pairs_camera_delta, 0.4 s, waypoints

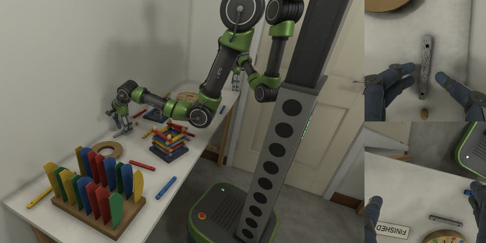R 364 -257 1447, -5 87 50, -10 49 -86, 126, tips 0 -75 145, 12 75 147, -12 74 147. L -307 32 1051, -6 87 50, -80 -34 50, 29, tips 0 24 145, 12 -23 147, -12 -23 147. Base. Camera 1381, 5 -87 -50

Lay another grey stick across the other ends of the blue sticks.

R: position x=+0 y=+0 z=+1 rotation rx=-0.1 ry=+0.0 rz=-0.3 grip=-1 thumb thumb_x=+0 thumb_y=+0 thumb_z=+0 index index_x=+0 index_y=+0 index_z=+0 middle middle_x=+0 middle_y=-1 middle_z=+0 | L: position x=+1 y=+14 z=+8 rotation rx=+0.1 ry=+0.3 rz=+0.0 grip=-10 thumb thumb_x=+0 thumb_y=-4 thumb_z=+0 index index_x=+0 index_y=+5 index_z=+0 middle middle_x=+0 middle_y=+5 middle_z=+0
